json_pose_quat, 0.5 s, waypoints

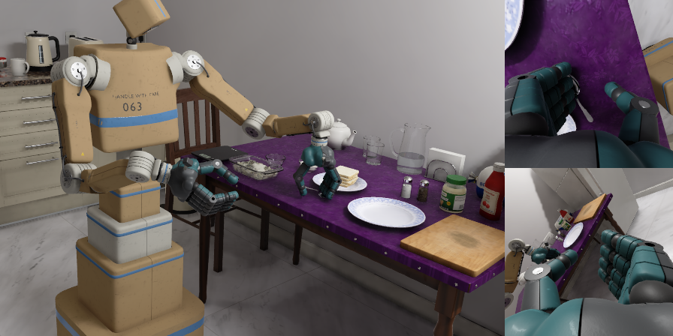R 655 -47 177, 56 79 -25, 47 -56 -69, 44, tips 0 -36 180, 43 33 183, 14 33 183, -14 33 183, -43 33 183. L 557 472 37, 1 1 -100, -51 -86 -1, 62, tips 0 46 180, 43 -42 184, 14 -42 184, -14 -42 184, -43 -42 184. Camera 1826 -1061 765, -69 65 -32, 67 74 6
{"right": {"position": [0.655, -0.047, 0.177], "rotation": [0.467, -0.789, -0.064, -0.394], "gripper": 0.044, "thumb": [0.000, -0.036, 0.180], "index": [0.043, 0.033, 0.183], "middle": [0.014, 0.033, 0.183], "ring": [-0.014, 0.033, 0.183], "little": [-0.043, 0.033, 0.183]}, "left": {"position": [0.557, 0.472, 0.037], "rotation": [0.007, -0.964, 0.266, -0.002], "gripper": 0.062, "thumb": [0.000, 0.046, 0.180], "index": [0.043, -0.042, 0.184], "middle": [0.014, -0.042, 0.184], "ring": [-0.014, -0.042, 0.184], "little": [-0.043, -0.042, 0.184]}}

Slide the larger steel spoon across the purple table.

{"right": {"rotation": [0.465, -0.791, -0.063, -0.392], "thumb": [0.000, -0.037, 0.181], "index": [0.043, 0.034, 0.184], "middle": [0.014, 0.034, 0.184], "ring": [-0.014, 0.034, 0.184], "little": [-0.043, 0.034, 0.184]}, "left": {"position": [0.557, 0.471, 0.035], "rotation": [0.008, -0.964, 0.266, -0.004], "gripper": 0.063, "thumb": [0.000, 0.045, 0.180], "index": [0.043, -0.043, 0.183], "middle": [0.014, -0.043, 0.183], "ring": [-0.014, -0.043, 0.183], "little": [-0.043, -0.043, 0.183]}}
